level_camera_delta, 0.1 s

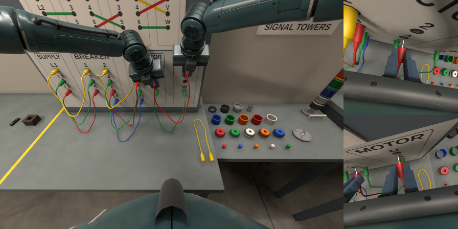R 58 252 490, 0 87 50, 100 1 -1, 12. L -69 302 489, 17 85 50, 98 -19 0, 12. Base. Head 0 44. Camera 495, 0 69 72, 100 0 0

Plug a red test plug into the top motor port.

R500500511500500500488 L500500512500500500488 B500500500
